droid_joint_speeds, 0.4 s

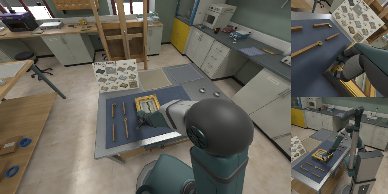R joints -65 24 131 -13 6, 243 434 93, -5 3 -100, 50 87 0, 15, tips 12 29 124, 25 58 125, 7 62 125. Torso joints 690. Base. Head 36 51. Camera 2 218 776, 51 37 -78, 59 -81 0

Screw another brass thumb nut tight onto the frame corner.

[0.00, 0.00, 0.00, 0.00, 0.00, 0.99, 0.004, 0.002, -0.001, 0.000, 0.000, 0.000, 0.000, 0.000, 0.000, 0.000, 0.000, 0.000, 0.000, 0.00, 0.00]
